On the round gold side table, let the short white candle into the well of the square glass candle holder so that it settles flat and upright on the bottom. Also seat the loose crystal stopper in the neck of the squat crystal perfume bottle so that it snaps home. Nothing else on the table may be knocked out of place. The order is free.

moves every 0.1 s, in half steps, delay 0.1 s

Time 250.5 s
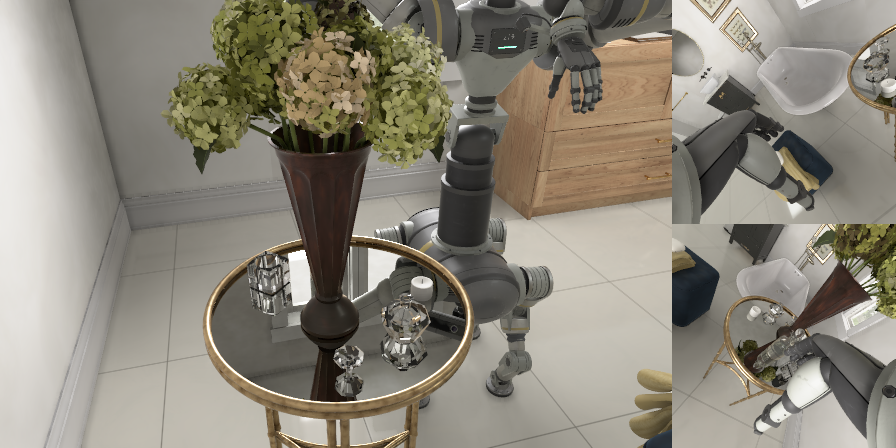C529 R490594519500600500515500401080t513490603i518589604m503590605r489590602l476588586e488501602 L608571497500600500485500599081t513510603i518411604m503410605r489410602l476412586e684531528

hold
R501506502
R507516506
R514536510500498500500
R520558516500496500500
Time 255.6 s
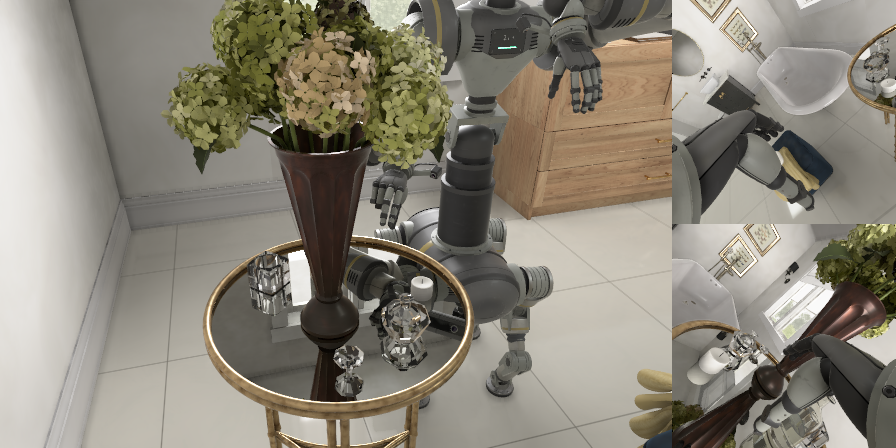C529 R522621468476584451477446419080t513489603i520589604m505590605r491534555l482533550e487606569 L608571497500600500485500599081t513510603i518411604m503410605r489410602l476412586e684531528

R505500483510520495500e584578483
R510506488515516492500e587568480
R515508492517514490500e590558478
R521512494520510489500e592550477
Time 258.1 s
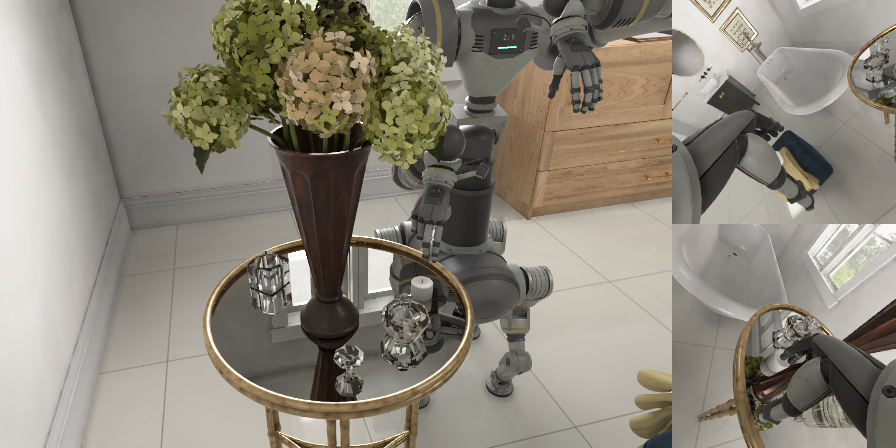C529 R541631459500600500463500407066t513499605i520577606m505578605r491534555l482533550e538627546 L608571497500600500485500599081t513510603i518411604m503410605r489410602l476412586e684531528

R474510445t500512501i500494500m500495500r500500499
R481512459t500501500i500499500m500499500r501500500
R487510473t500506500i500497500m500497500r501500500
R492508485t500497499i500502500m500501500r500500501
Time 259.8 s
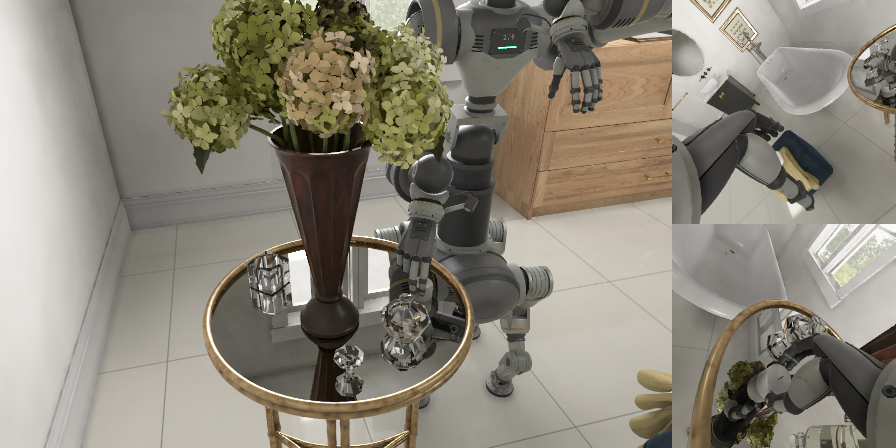C529 R535641447500600500463500407048t513510604i520570605m505570605r492534556l482533550e537625542 L608571497500600500485500599081t513510603i518411604m503410605r489410602l476412586e684531528

hold
R500500500
Rt500503500i500498500m500499500
Rt500506500i500495500m500495500
hold
Rt500505500i500495500m500496500
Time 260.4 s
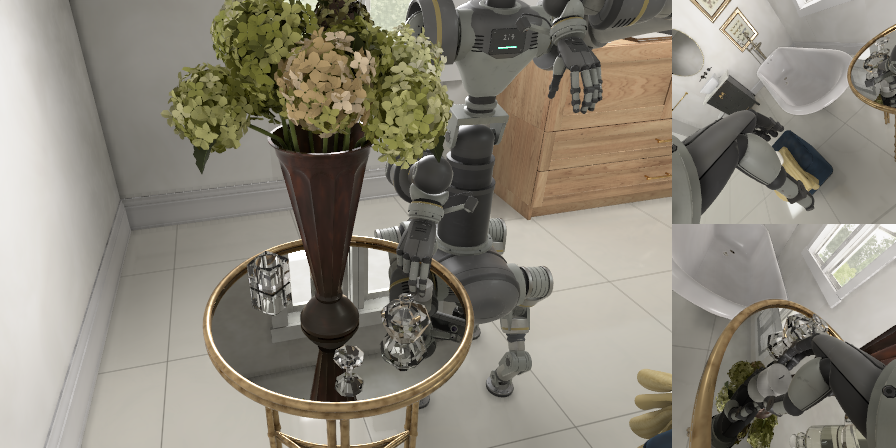C529 R535641447500600500463500407041t513513604i520567605m505567605r492534556l482533550e537625542 L608571497500600500485500599081t513510603i518411604m503410605r489410602l476412586e684531528

Rt500504500i500495500m500496500
Rt500504500i500495500m500496500
Rt500499500i500500499m500496500
Rt500501500i500499500m501500500
Rt500508499i500496500m500498500r500500499l501500499
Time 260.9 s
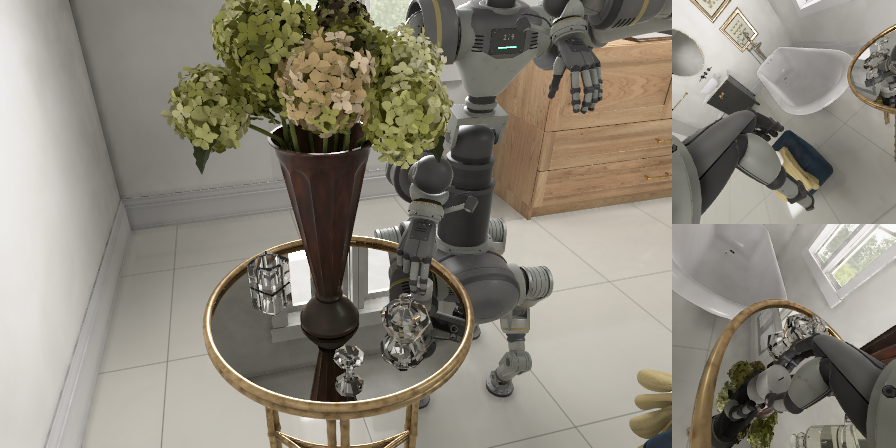C529 R535641447500600500463500407037t513513605i520564605m505563605r492534556l482533550e537625542 L608571497500600500485500599081t513510603i518411604m503410605r489410602l476412586e684531528

Rt501516497i499492499m500495499r500500497l501500498
Rt501513498i499493499
Rt501514497i499492498m500493498l501500498
Rr500500498l501500498
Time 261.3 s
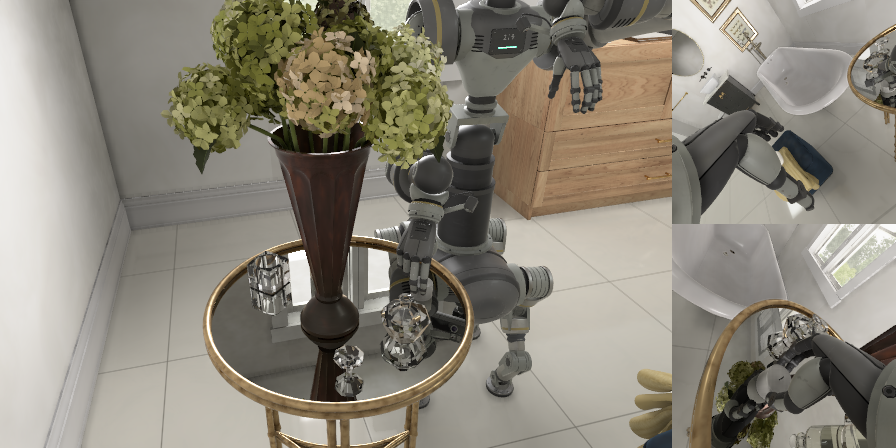C529 R535641447500600500463500407034t513516604i520563605m505563605r492534553l483533549e537625542 L608571497500600500485500599081t513510603i518411604m503410605r489410602l476412586e684531528

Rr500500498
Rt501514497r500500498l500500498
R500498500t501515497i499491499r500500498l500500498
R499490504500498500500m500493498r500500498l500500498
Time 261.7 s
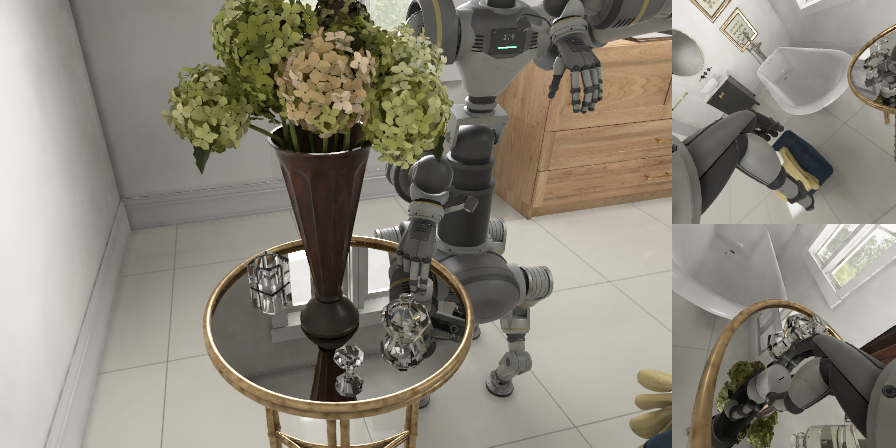C529 R535641447500600500463500407034t513516604i520563605m505563605r492533550l483533546e537625542 L608571497500600500485500599081t513510603i518411604m503410605r489410602l476412586e684531528

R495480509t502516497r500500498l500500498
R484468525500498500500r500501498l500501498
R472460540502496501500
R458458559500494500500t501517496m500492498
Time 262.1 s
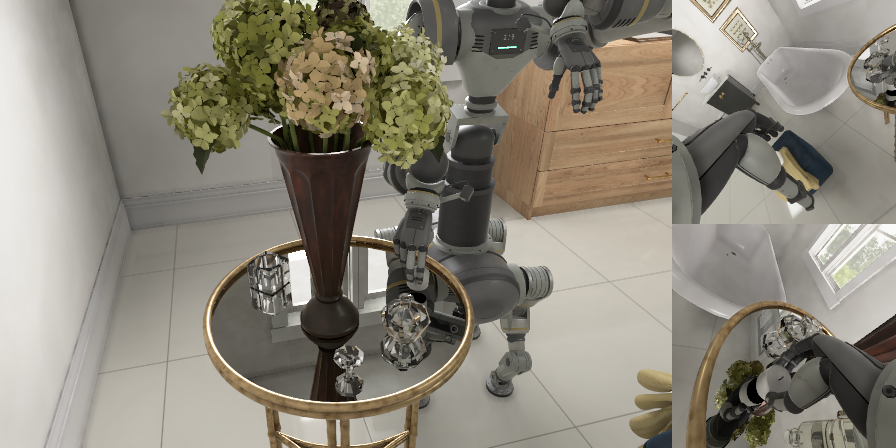C529 R532634452500600500465500406034t513516604i520562605m505563605r492534548l482533544e534625545 L608571497500600500485500599081t513510603i518411604m503410605r489410602l476412586e684531528

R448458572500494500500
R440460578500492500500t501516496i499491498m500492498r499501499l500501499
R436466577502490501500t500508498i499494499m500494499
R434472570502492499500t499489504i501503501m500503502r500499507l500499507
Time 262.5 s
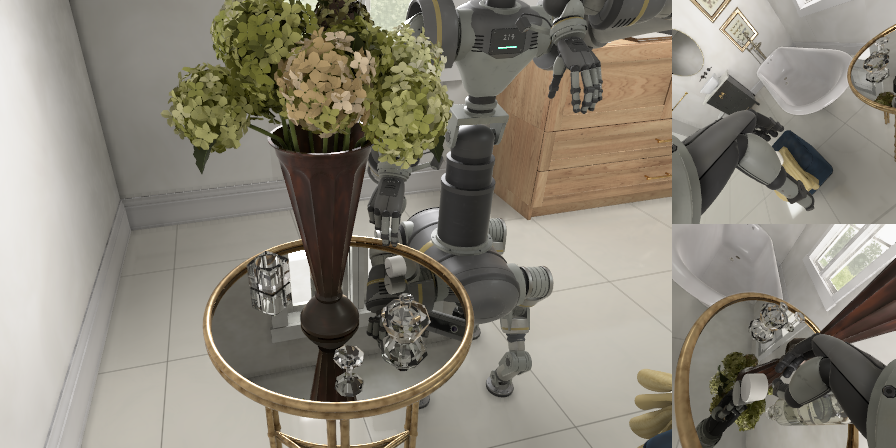C529 R517625471500600500472500404003t514535600i519551603m505552603r491535548l482534543e524627555 L608571497500600500485500599081t513510603i518411604m503410605r489410602l476412586e684531528

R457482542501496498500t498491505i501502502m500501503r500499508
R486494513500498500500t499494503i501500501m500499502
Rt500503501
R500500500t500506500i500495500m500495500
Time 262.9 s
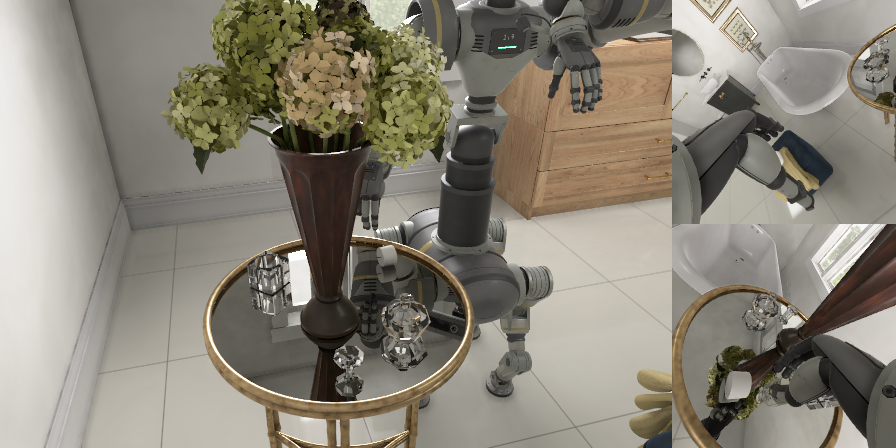C529 R514623474501600500473500404011t513528605i520552605m505552605r492534555l482533550e520627559 L608571497500600500485500599081t513510603i518411604m503410605r489410602l476412586e684531528

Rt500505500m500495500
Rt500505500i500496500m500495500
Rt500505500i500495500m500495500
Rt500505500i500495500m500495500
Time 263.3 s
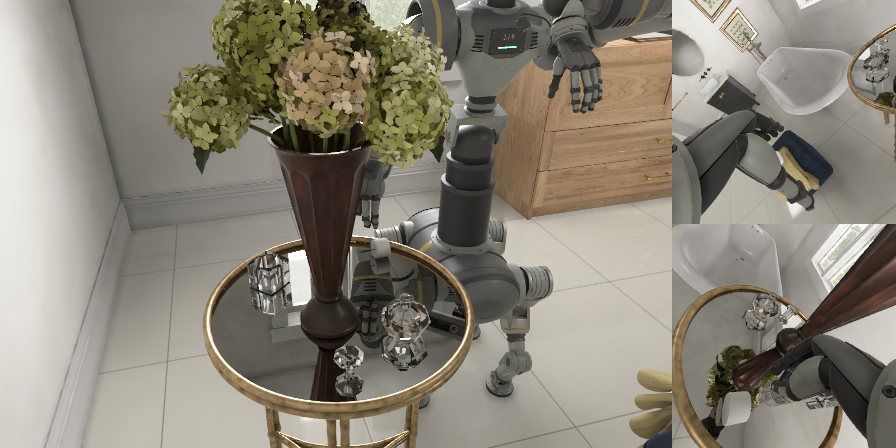C529 R514623474501600500473500404001t513533605i520547605m505547605r491534555l482533550e520627559 L608571497500600500485500599081t513510603i518411604m503410605r489410602l476412586e684531528

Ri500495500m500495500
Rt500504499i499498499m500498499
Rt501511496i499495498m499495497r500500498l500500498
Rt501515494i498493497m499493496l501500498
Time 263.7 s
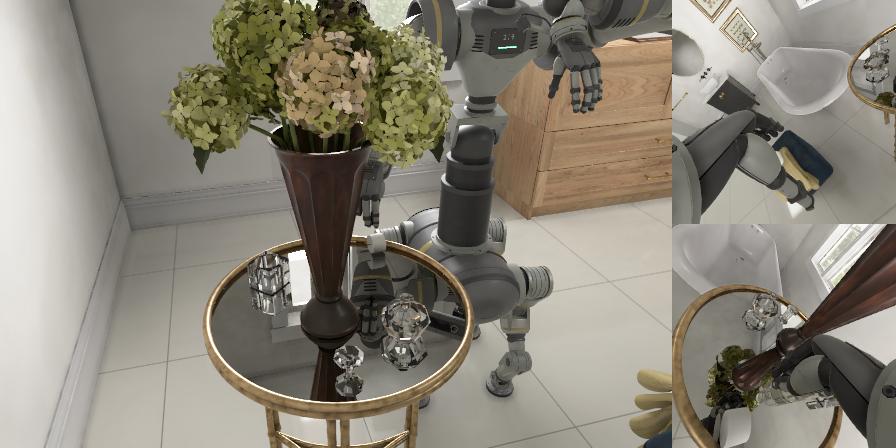C529 R514623474501600500473500404000t513537604i520544605m505543605r491534555l482533550e520627559 L608571497500600500485500599081t513510603i518411604m503410605r489410602l476412586e684531528

Rt500505498i500498499m500497499r500500497
Rt500503499i499499500l501500499
Rt500496501i501507502m500496497
Rt499480503i500522503m499489483r500500501
Rt498467502i496535501m499489469l500500501
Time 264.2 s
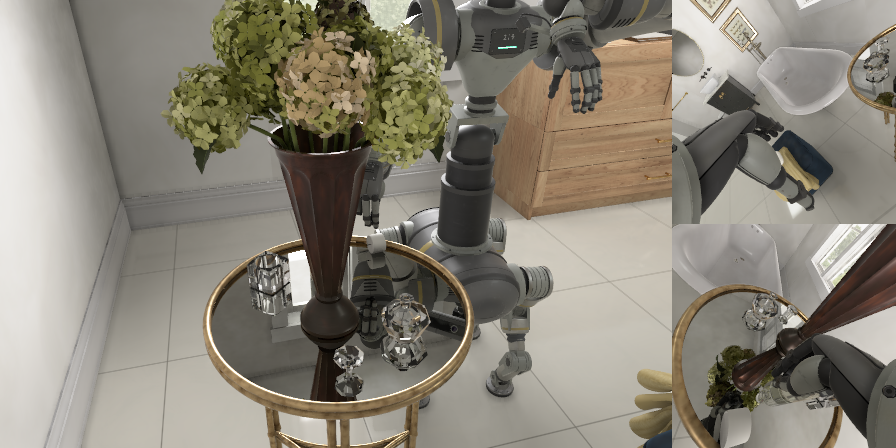C529 R514623474501600500473500404000t513532605i521551607m505539600r492534553l483533548e520627559 L608571497500600500485500599081t513510603i518411604m503410605r489410602l476412586e684531528

Rt499464499i493536497m500496466r500500502
Rt501470497i494525496m501503477r500500502l500500502
Rt501481496i496512496
hold
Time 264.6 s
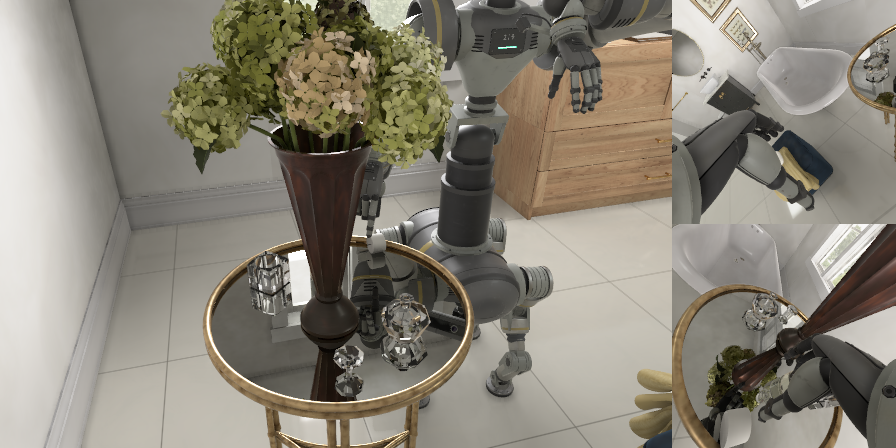C529 R514623474501600500473500404055t513493604i514588604m505535566r492534555l482533550e520627559 L608571497500600500485500599081t513510603i518411604m503410605r489410602l476412586e684531528

Rm500502497
hold
Rt500499500
hold
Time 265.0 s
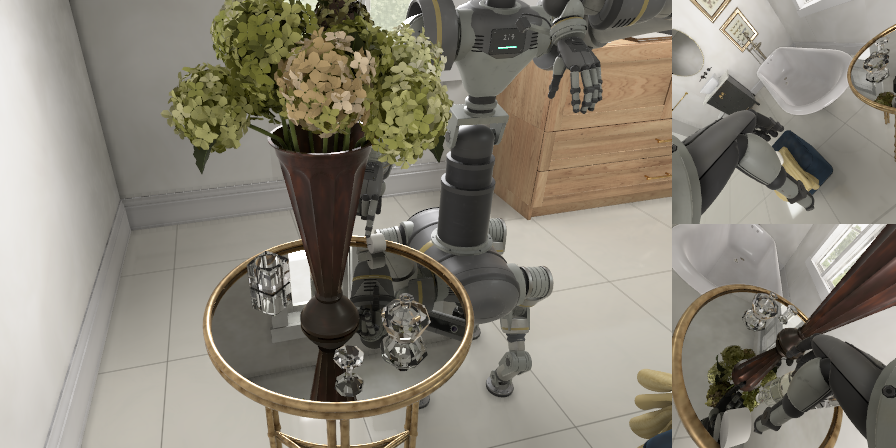C529 R514623474501600500473500404060t512490603i513589603m505537563r492534555l482533550e520627559 L608571497500600500485500599081t513510603i518411604m503410605r489410602l476412586e684531528

hold
hold
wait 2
R501502504499496496500t500502501i499491502
R502504509498490491500t500505501i499488502
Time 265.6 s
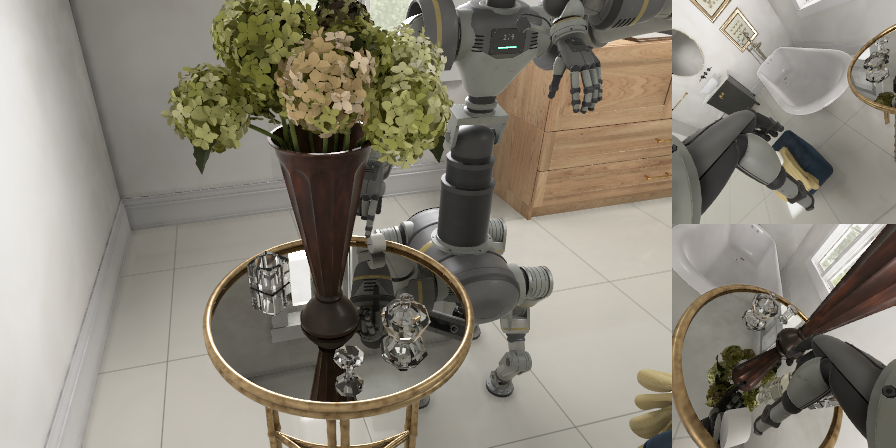C529 R514623474501600500474500404060t512490603i513589603m505537563r492534555l482533550e520627559 L608571497500600500485500599081t513510603i518411604m503410605r489410602l476412586e684531528

R502506515496482486500t500508501
R502510521497478482500t500510500i500494500
R503512524498476479500t500505500i500496500
R502512521498476477500t500505500
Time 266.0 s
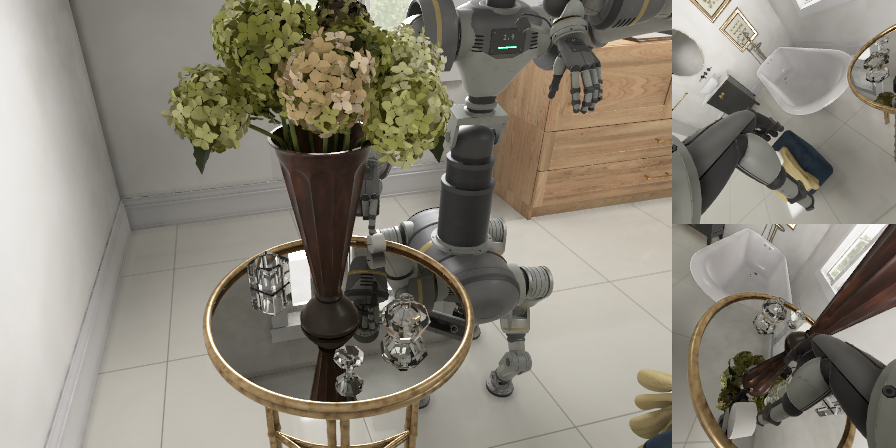C529 R515625479515599499490500401043t513500604i512575605m505537563r492534555l482533550e520629564 L608571497500600500485500599081t513510603i518411604m503410605r489410602l476412586e684531528

R499510518498476477500
R499512518499478475500t500511500i501491500m500500499r500500499l500500499
R497512516502478473500t500501500i501500500m501500500r500500501l500500501
R498514514503478474500t500504500i500497500m501500500r500500501l500500501
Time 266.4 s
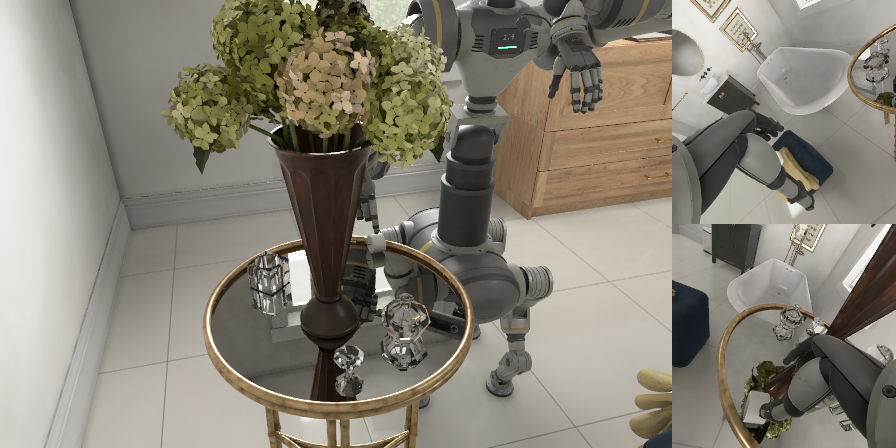C529 R515628483534594503508500400034t513507604i513570605m505537562r492534555l482533550e519629567 L608571497500600500485500599081t513510603i518411604m503410605r489410602l476412586e684531528

R497514510503480474500t500498500i500504500m500500501r500500501l500500501
R496516507503480474500m499500500
R494516505506482473500i500503500l500500499e483490493
R495518503508482473500e472486496
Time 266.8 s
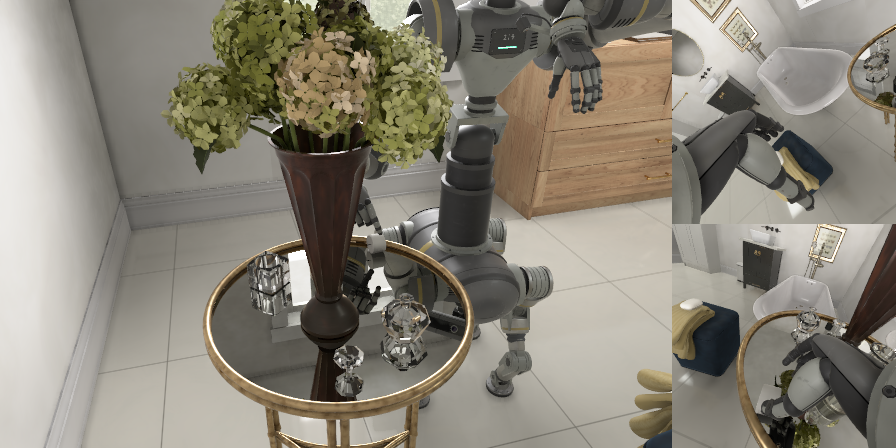C529 R515631485551585512523500403037t513505605i513573605m505537562r492534556l482533551e516628565 L608571497500600500485500599081t513510603i518411604m503410605r489410602l476412586e684531528

R494522498507484475500e475486493
R495524496506486479500e478486489
R495518494504492485500e479488494
R495512494502496492500e484490497
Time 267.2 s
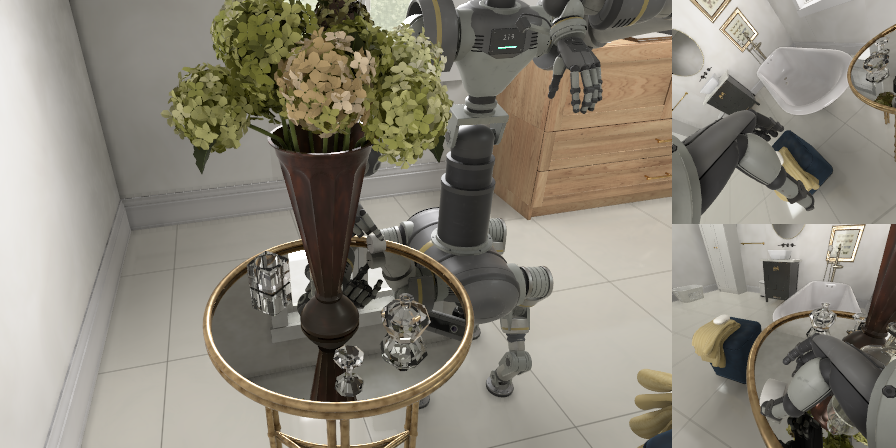C529 R514635485562576521532500405038t513505605i513574605m505537562r492534556l482533550e511625564 L608571497500600500485500599081t513510603i518411604m503410605r489410602l476412586e684531528

Re492494500
hold
hold
hold
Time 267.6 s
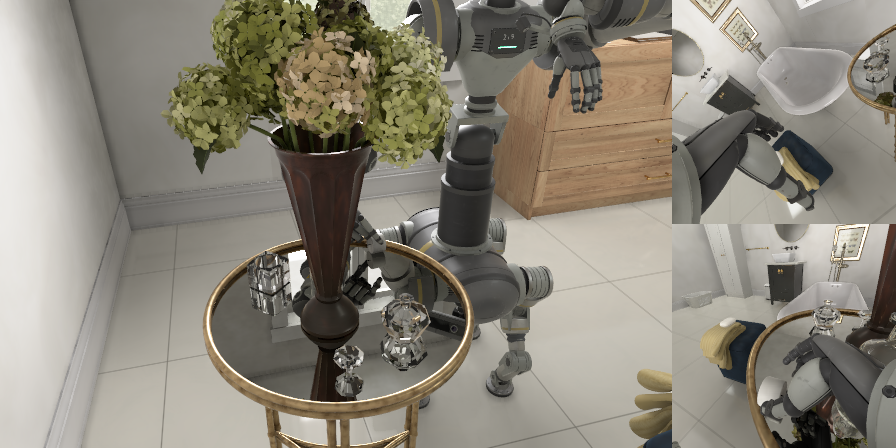C529 R514636484563574522533500406038t513505605i513574605m505537562r492534556l482533550e510624564 L608571497500600500485500599081t513510603i518411604m503410605r489410602l476412586e684531528

hold
R499508504502498499500t500503500i500497500
R498518506502496499500t500511500i500489500m501500499r500500499
R498524506t500501500i500499500m501500500
R499524502t500506500i500494500
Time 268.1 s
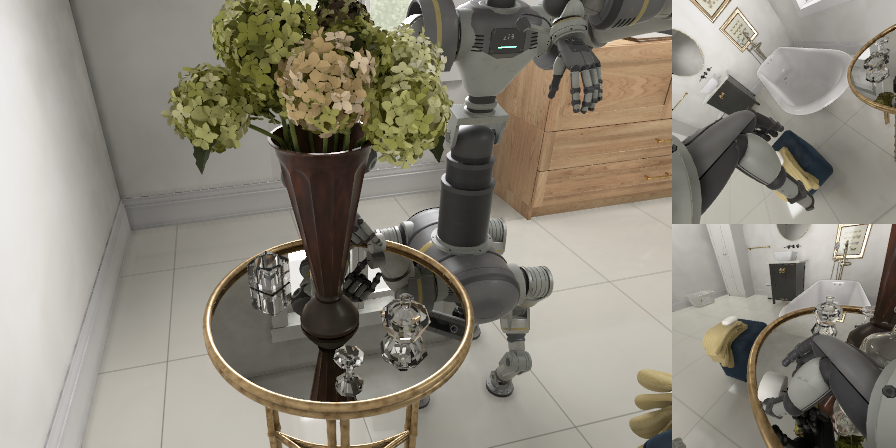C529 R514640486563574524535500406030t513510605i513569606m506537562r492534555l482533550e510624564 L608571497500600500485500599081t513510603i518411604m503410605r489410602l476412586e684531528

R500522500t500496500i500504500
R500518500
hold
hold
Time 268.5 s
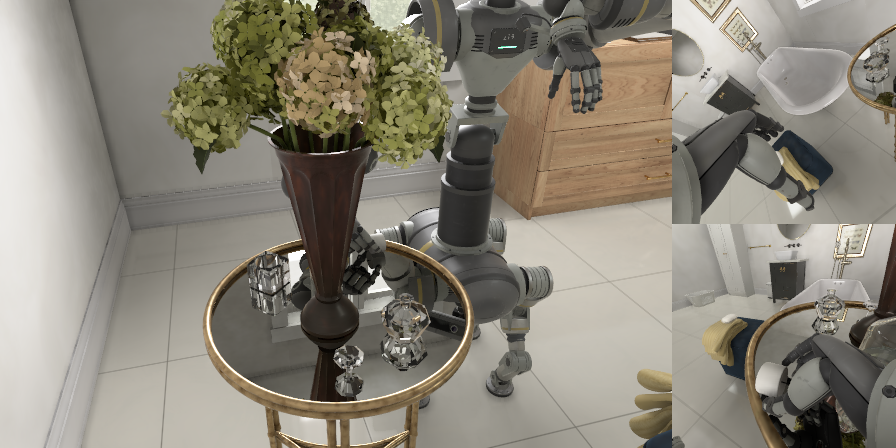C529 R514643486563574524535500406033t513508605i513571606m506537562r492534555l482533550e511624565 L608571497500600500485500599081t513510603i518411604m503410605r489410602l476412586e684531528

R500500500
hold
Rt500502500i500499500
Rt500505500i500496500
hold
Rt500504500i500496500
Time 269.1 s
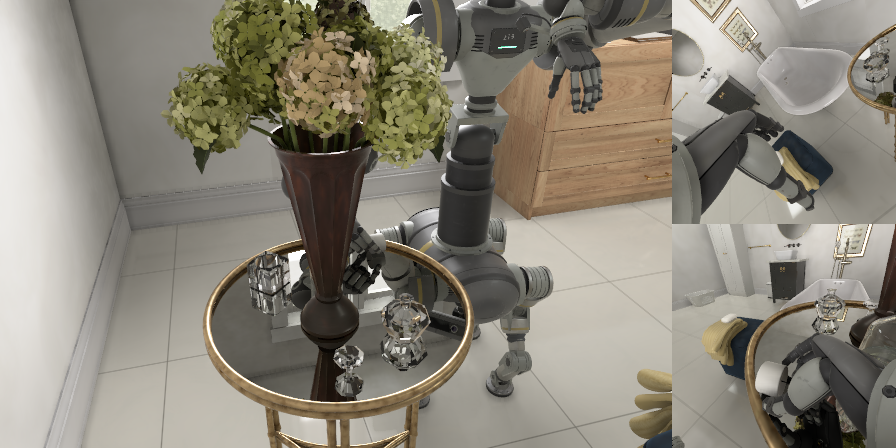C529 R514643486563574524535500406029t513511605i513568606m506537562r492534555l482533550e511624565 L608571497500600500485500599081t513510603i518411604m503410605r489410602l476412586e684531528

Rt500504500i500495500
Rt500504500i500495500
Rt500504500i500495500
Ri500496499
Rt500512498i501487498m500500498r500500499l500500499
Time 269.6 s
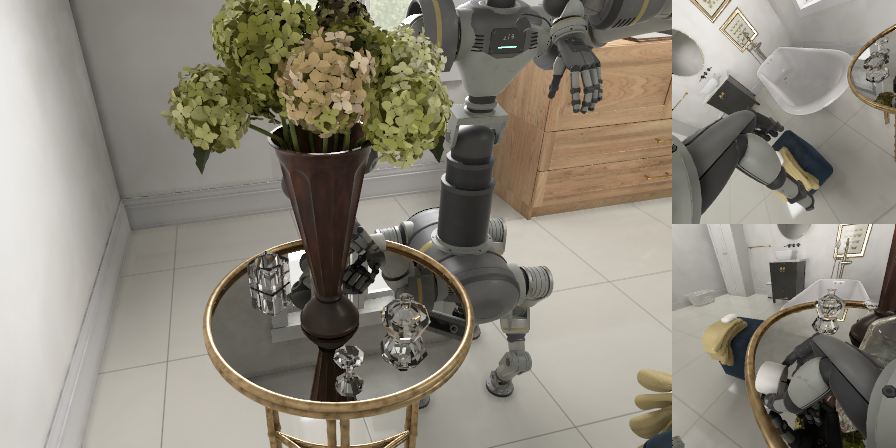C529 R514643486563574524535500406024t513514605i513564606m506537562r492534555l482533550e511624565 L608571497500600500485500599081t513510603i518411604m503410605r489410602l476412586e684531528

Rt501521495i502479495m500500497r500500497l501500498
Rt502524493i503477493
Rt502526493i503475492m500500497l501501498
Rt502525493i504475492m500500497r500500498l501500498
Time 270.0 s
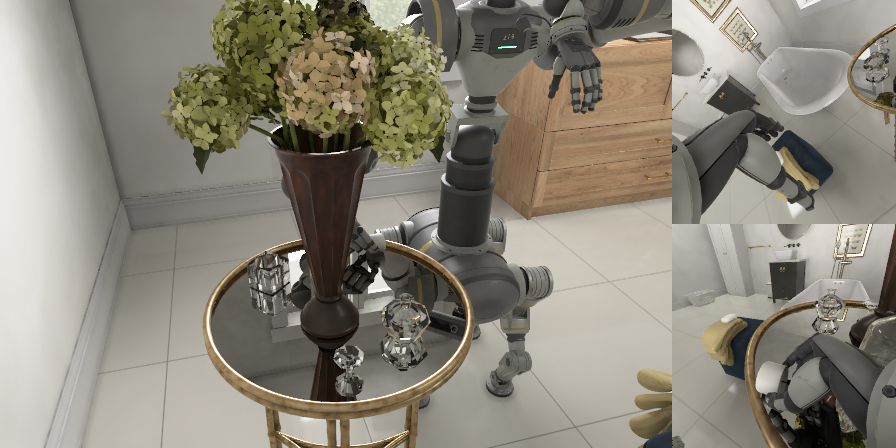C529 R514643486563574524535500406021t513516604i512562605m506537559r492534553l483533548e511624565 L608571497500600500485500599081t513510603i518411604m503410605r489410602l476412586e684531528

Rr500500498l500500498
Rm500500497r500500498l500500498
R500498500
R498490501499500502500m500500498r500500498l500500498
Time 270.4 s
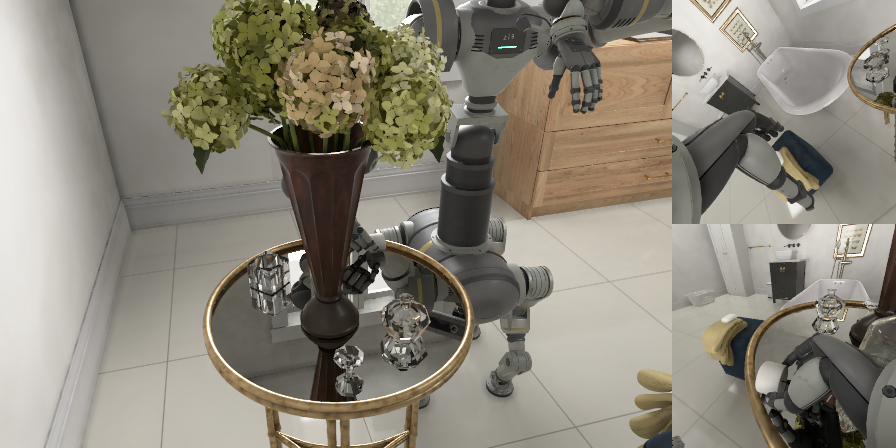C529 R514643486563574524535500406021t513516604i513562605m506537556r492534550l482533545e511624565 L608571497500600500485500599081t513510603i518411604m503410605r489410602l476412586e684531528

R495478503498500506500m500500498r500500498
R485466508494498513500
R471458512492498521500
R463460514490498528500m500501499r500501499l500501499
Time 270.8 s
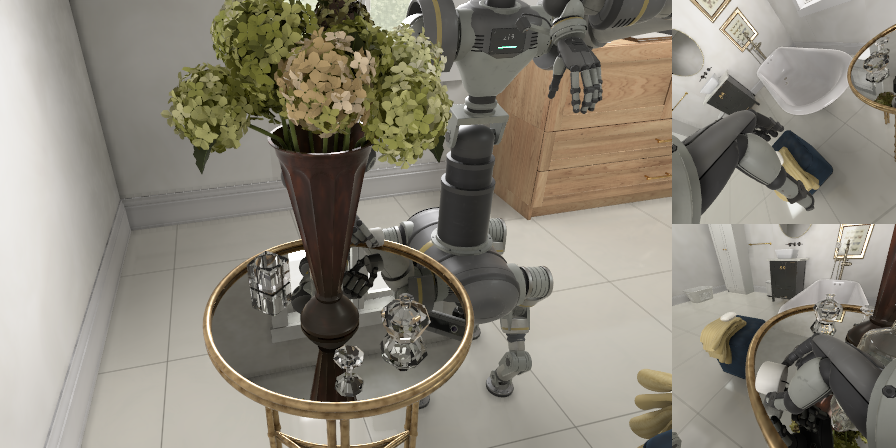C529 R511637487557579522536500407021t513516604i513562605m506537554r492533549l482533544e507623566 L608571497500600500485500599081t513510603i518411604m503410605r489410602l476412586e684531528

R458466515487496532500
R456472514487496532500
R455476512486496533500
R454478509486496533500
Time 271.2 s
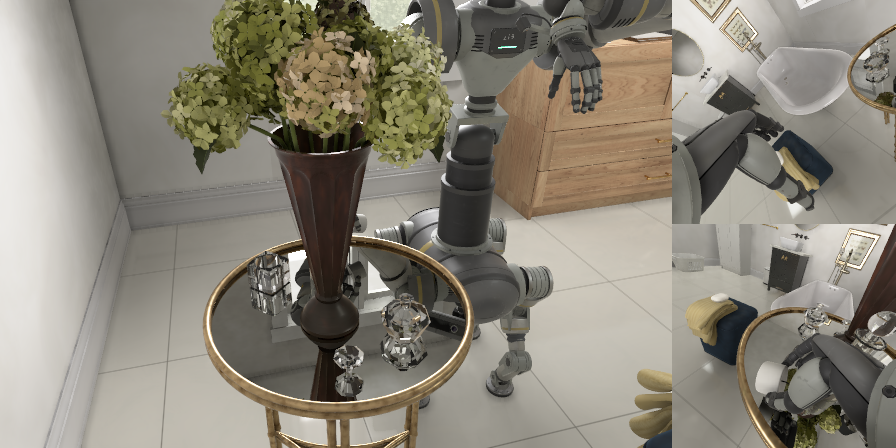C529 R500630490533593514538500408022t513516604i513562605m506538553r492534548l482534543e501619571 L608571497500600500485500599081t513510603i518411604m503410605r489410602l476412586e684531528

R456480508486496533500r499501499l500501500
R455484504484496533500
R454486499484496533500
R455488497487496532500e488492511
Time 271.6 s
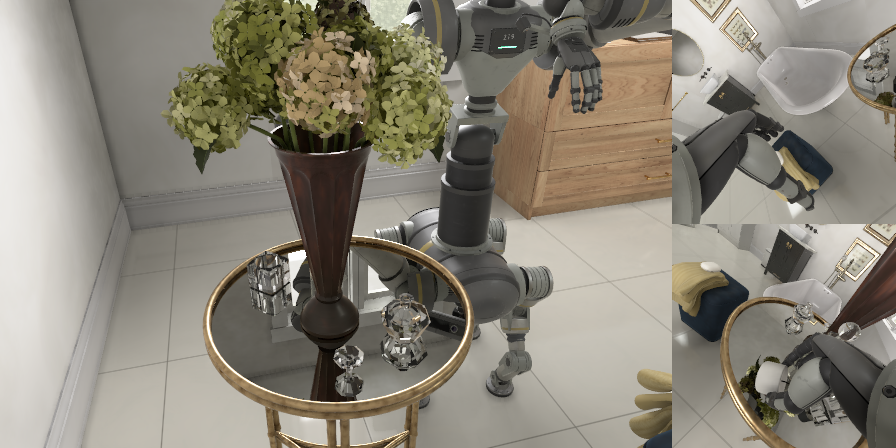C529 R490627491511599505541500409022t513516604i513562605m506538553r491535547l482535543e496617575 L608571497500600500485500599081t513510603i518411604m503410605r489410602l476412586e684531528

R456488493485496531500
R455490489484496533500
R456492485484494533500
R458494479484494533500
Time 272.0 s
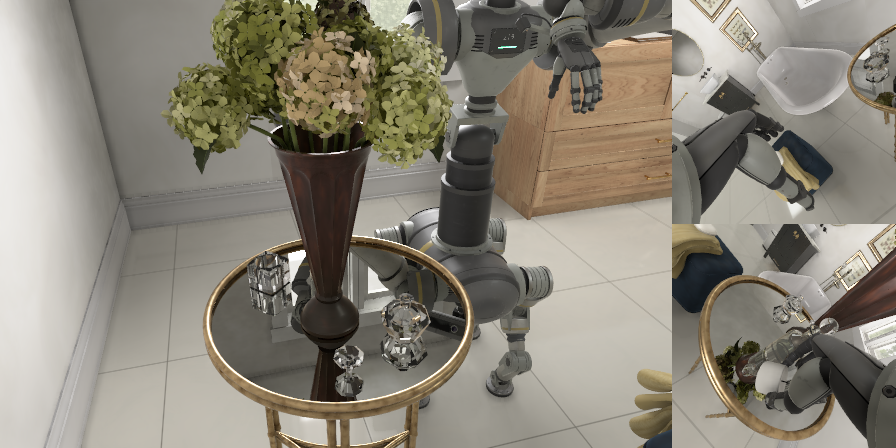C529 R478624488483598492544500410022t513516604i513562605m506538553r491535547l482535543e494615578 L608571497500600500485500599081t513510603i518411604m503410605r489410602l476412586e684531528

R460498474483494530500
R462500466483494530500
R464500458482494532500
R469502449482494532500
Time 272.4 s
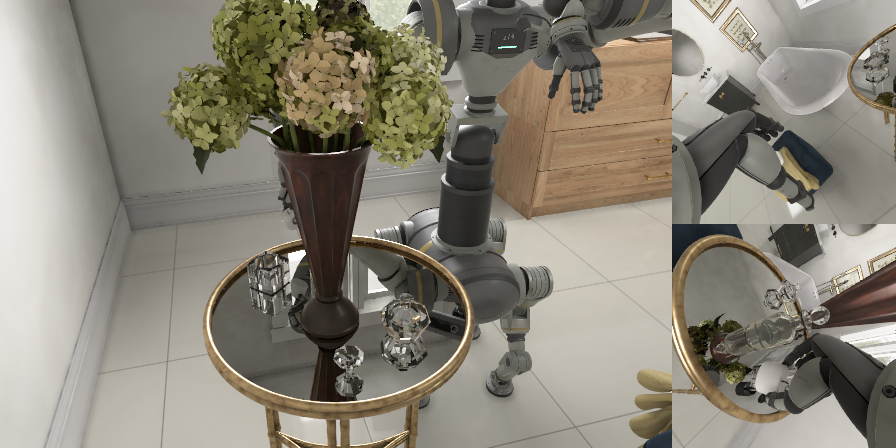C529 R468623480461589478548500412022t513516604i513562605m506538553r491535547l482535543e493614577 L608571497500600500485500599081t513510603i518411604m503410605r489410602l476412586e684531528

R473506444483494530500
R479510438481492528500
R485510435482492526500
R493510444486494521500t503525493r500501500e513506468
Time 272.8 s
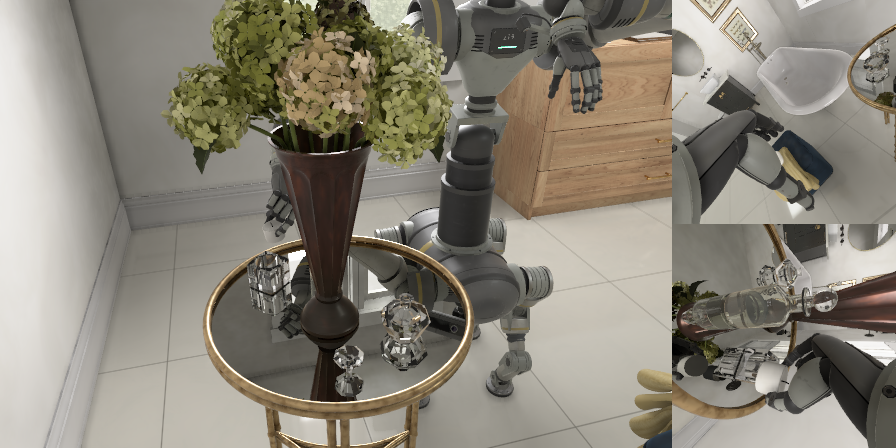C529 R463625468446577466553500415022t513516604i513562605m506538553r491535547l482535543e493613572 L608571497500600500485500599081t513510603i518411604m503410605r489410602l476412586e684531528

R499510454489496516500
R501508469493498510500
R499504481496498507500
hold
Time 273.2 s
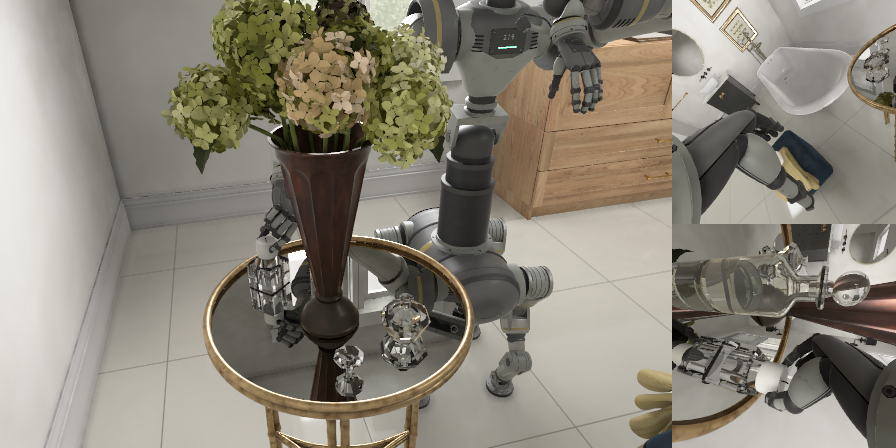C529 R462626459439568460555500416022t513516604i513562605m506538553r491536547l482535543e495614567 L608571497500600500485500599081t513510603i518411604m503410605r489410602l476412586e684531528

hold
hold
R500500500
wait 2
R500506500
R500510500
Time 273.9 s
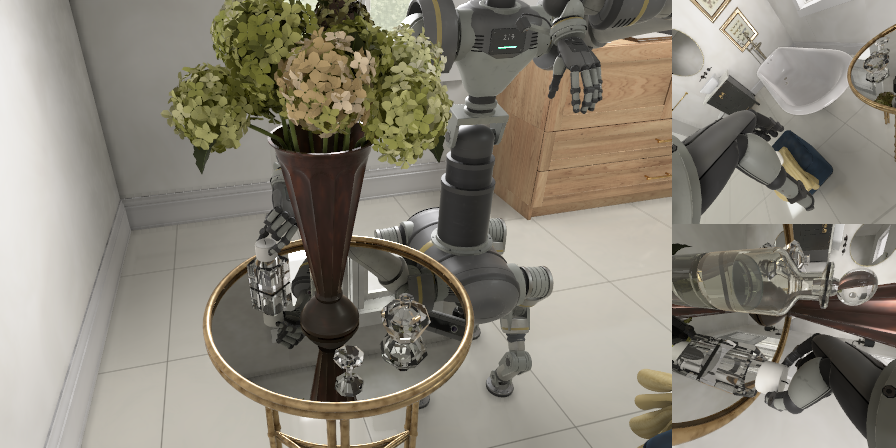C529 R462626458438567459555500417022t513516604i513562605m506538553r491536547l482535543e495614567 L608571497500600500485500599081t513510603i518411604m503410605r489410602l476412586e684531528

R502514501
R500516500
R500516500
R500514500
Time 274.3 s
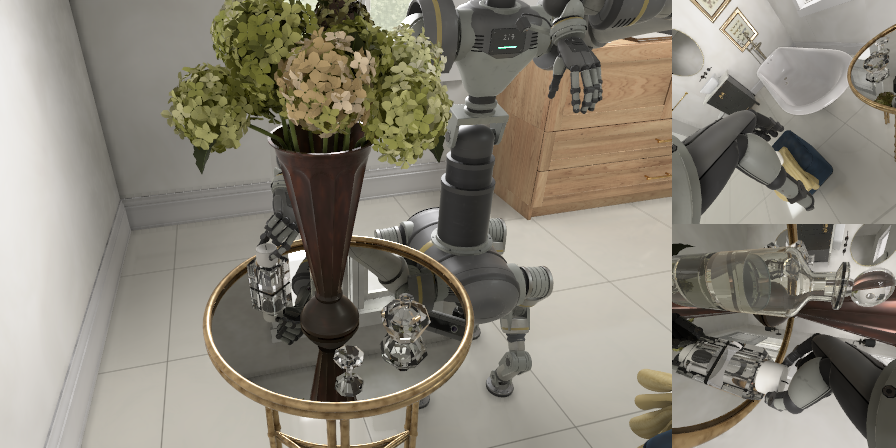C529 R462630458438567459555500417022t513516604i513562605m506538553r491536547l482535543e496615567 L608571497500600500485500599081t513510603i518411604m503410605r489410602l476412586e684531528

R500514500
R500512500
hold
hold
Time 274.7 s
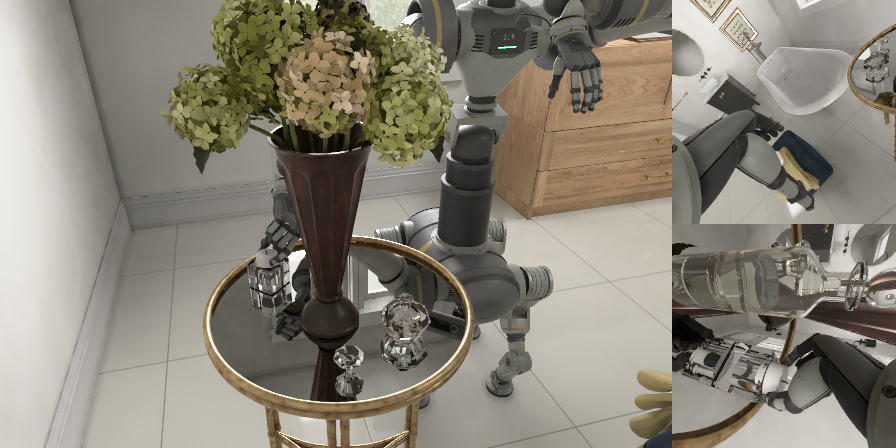C529 R462632458438567459555500417022t513515605i513563606m506538553r491536547l482535543e496615568 L608571497500600500485500599081t513510603i518411604m503410605r489410602l476412586e684531528

hold
Rt501513498i501487498
Rt500501500i500499500
Rt500499500i500501500
hold
Rt500499500i500500499
Ri500501500
Rt500495500i500504500
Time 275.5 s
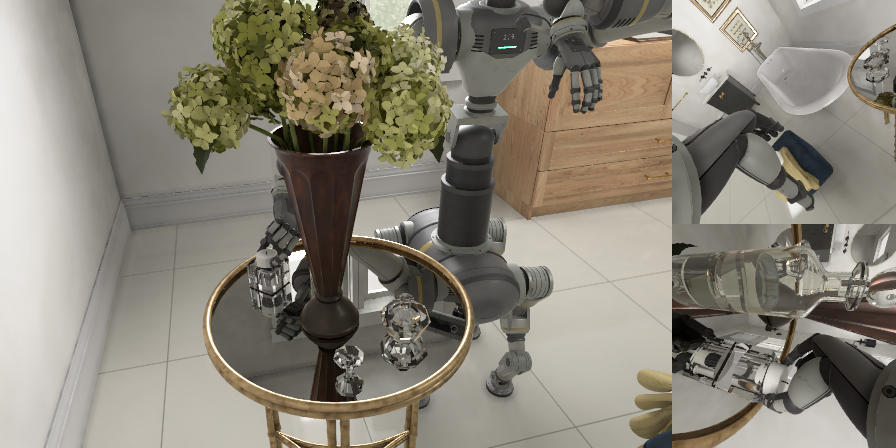C529 R462632458438567459555500417026t513513605i513565605m506538553r491536547l482535543e496615568 L608571497500600500485500599081t513510603i518411604m503410605r489410602l476412586e684531528

Rt500493499i500508500m500499504r500499504l500500502
Rt500494500i500506500m500498506r500499503l500498504
Rt499497500i499503500m500499506r500498506l500499503
Rt499500500m499500505l501499504
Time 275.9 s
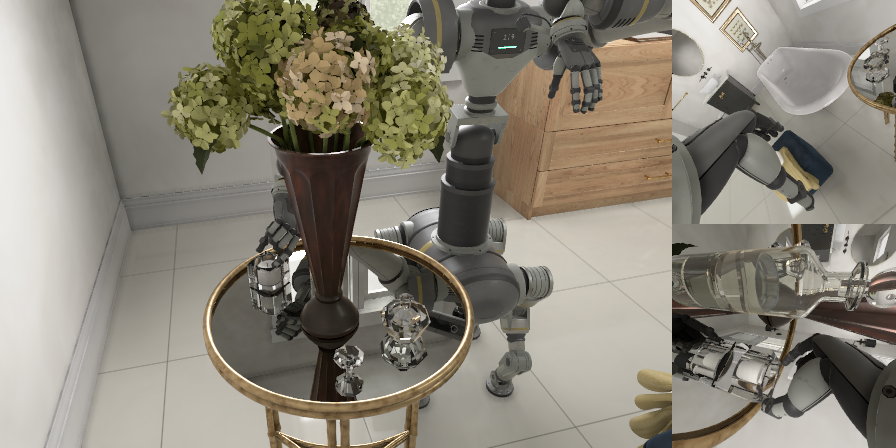C529 R462632458438567459555500417035t513507604i513572605m506536558r491535551l481534546e496615568 L608571497500600500485500599081t513510603i518411604m503410605r489410602l476412586e684531528

Rm499501504r500499504l501499503
hold
hold
R499490504r500500501l500500501 L504504495
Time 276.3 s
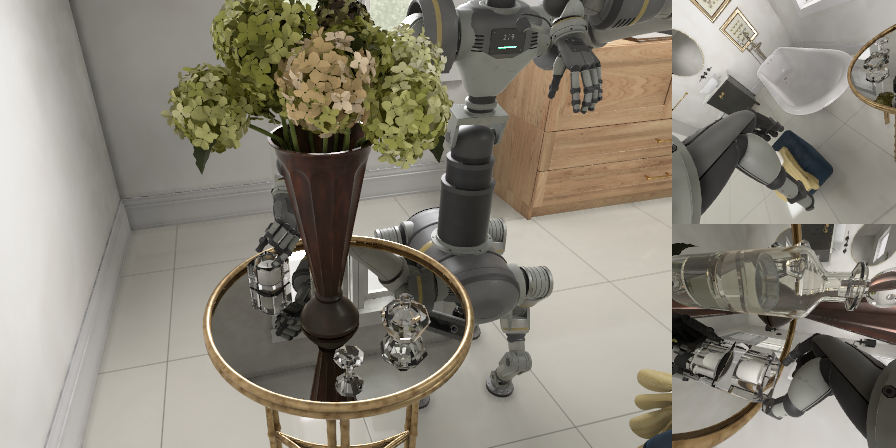C529 R462632458438567459555500417034t512507604i512572605m505537562r491533555l482533549e496615568 L608571497500600500485500599081t513510603i518411604m503410605r489410602l476412586e684531528

R500478508500502500500 L506510487
R498466522499504502500 L511520478
R497458539499506502500 L517528470
R501452561497510503500e504514543 L521534462
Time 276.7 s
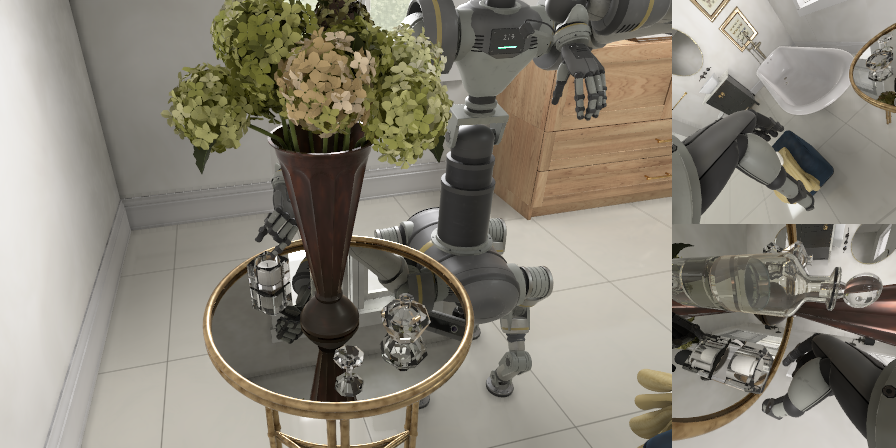C529 R462623465436566461552500415034t512507604i512571605m505537562r491533556l482533550e495615572 L611576491500600500485500599081t513510603i518411604m503410605r489410602l476412586e686534528

R511452576496514505500 L522536459
R530460582496516505500 L519532464
R549466577498518506500 L515526471
R569476562498518506500 L509518482
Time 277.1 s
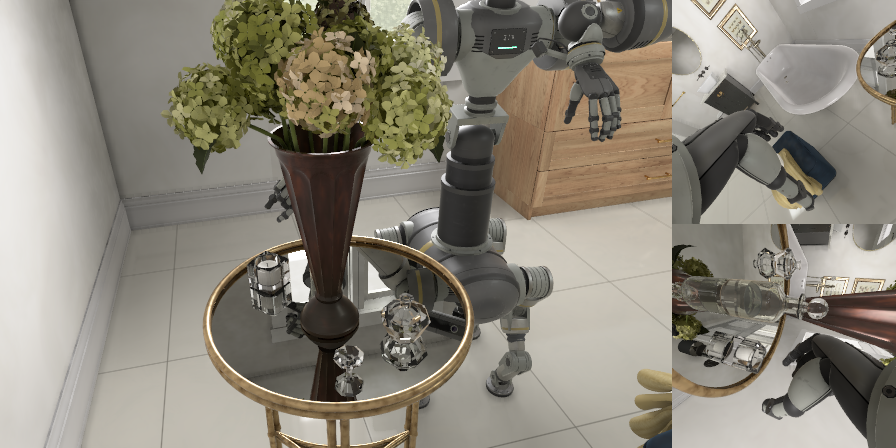C529 R468616481430563467543500410034t512507604i512571605m505537562r491533556l482533550e500621584 L614582484500600500485500599081t513510603i518411604m503410605r489410602l476412586e688540528

R586486540498516506500e559538513 L505510489
R597498511498516506500e567540486 L504506495
R601504490499516504500e568536466
R598508470499516504500
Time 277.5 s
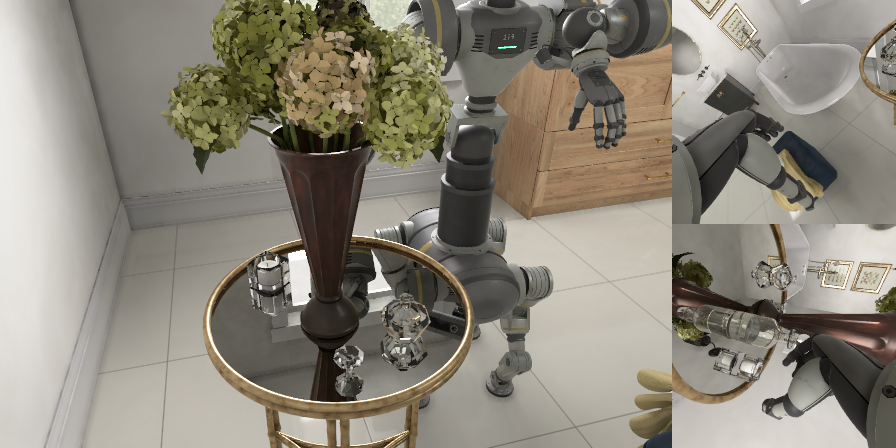C529 R488614485424560475531500405034t512507604i512571605m505537562r491533556l482533550e514629582 L615584483500600500485500599081t513510603i518411604m503410605r489410602l476412586e689541528

R594508457499516504500
R587512444499514502500
R581512436499514502500
R576512431501516502500
